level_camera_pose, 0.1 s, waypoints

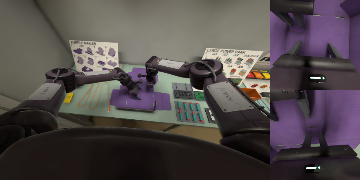R 118 671 436, 0 100 0, 9 0 100, 24. L 45 678 377, 54 84 -5, -9 0 -100, 89. Base. Head 6 58. Camera 696, 0 85 52, 100 0 0
R530668359500600500509500600024 L511669344554584495491500400089 B500500500 E500500

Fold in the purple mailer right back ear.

R529670359500600500509500600024 L511673343553585496492500400089 E496500
